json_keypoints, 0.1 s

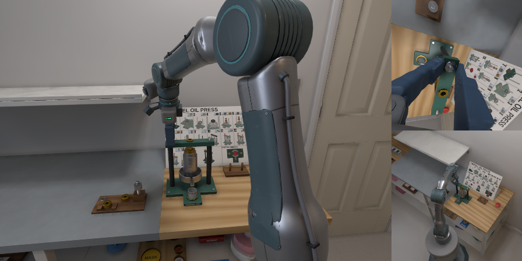R 544 201 226, 29 2 -96, 96 1 29, 28. Base. Camera -180 167 515, 93 -8 -35, -9 -100 -1
{"arm": {"points": [508.8, 199.4, 340.6, 520.9, 201.0, 218.9, 566.4, 201.3, 232.7]}, "base": [0.0, 0.0, 0.000]}

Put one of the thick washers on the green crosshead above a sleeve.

{"arm": {"points": [508.4, 199.8, 351.0, 520.9, 201.6, 229.3, 566.3, 201.9, 243.2]}, "base": [0.0, 0.1, 0.000]}
